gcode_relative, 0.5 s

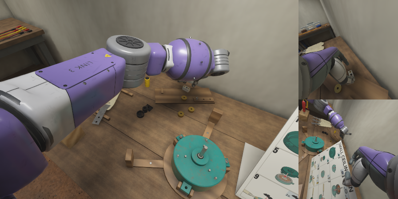R 463 -332 322, 0 0 -100, 61 79 0, 16, tips 17 25 106, 17 69 108, 6 44 74, -10 40 66. L 690 167 61, 31 -4 -95, -13 -99 0, 27, tips 15 -18 124, 15 -76 125, 6 -43 75, -10 -40 66. Base. Head 32 47. Camera 161 43 492, 58 36 -73, 53 -85 0

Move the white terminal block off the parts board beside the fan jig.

T1 G91 G1 X0.0 Y0.0 Z0.0 A0.0 B0.0 C0.0 S16.1
T2 G91 G1 X-0.3 Y-1.8 Z-26.1
